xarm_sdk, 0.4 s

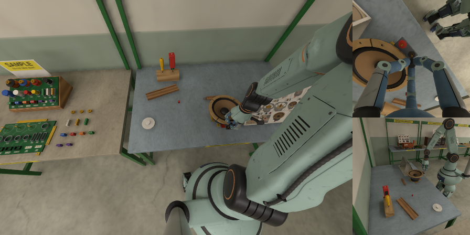R 292 -137 157, 0 0 -100, -31 95 0, 9, tips 0 -11 145, 11 7 146, -12 7 146. Base. Camera 34 203 751, 48 -5 -87, -10 -99 0
arm.set_servo_cartesian([291.7, -136.6, 157.3, 179.9, -0.1, -162.2])
arm.set_gripper_position(55)
arm.move_thumb(0.0, -11.0, 145.3)
arm.move_index(11.5, 6.8, 145.7)
arm.move_middle(-11.7, 6.8, 145.7)
base.move(0.0, 0.0, 0.0)

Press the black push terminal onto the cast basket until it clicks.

arm.set_servo_cartesian([291.3, -137.2, 144.1, 179.2, -0.1, -162.2])
arm.set_gripper_position(54)
arm.move_thumb(0.0, 6.1, 135.3)
arm.move_index(-14.5, -5.3, 126.7)
arm.move_middle(15.2, -5.4, 126.7)
base.move(0.2, -0.1, 0.0)
